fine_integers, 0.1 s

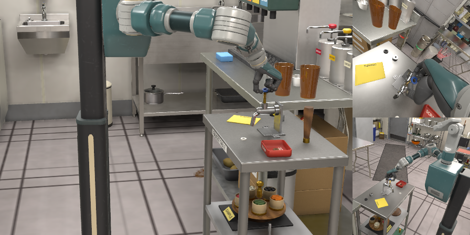R 505 -11 142, -9 14 -99, 94 35 -4, 4, tips 17 33 107, 18 57 107, 7 46 63, -10 43 56, -22 42 51. Base. Camera 115 -1923 652, 4 95 -30, 100 -4 1
50490,-1122,14179,-17049,-24443,-984,361,1697,3289,10659,1846,5744,10732,650,4556,6255,-1000,4328,5551,-2198,4192,5054,0,0,0

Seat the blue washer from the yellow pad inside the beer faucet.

50647,-1178,14275,-17069,-24430,-983,679,1697,2989,10659,1846,5944,10632,652,4559,6247,-1012,4355,5539,-2160,4192,5048,5,-6,-2
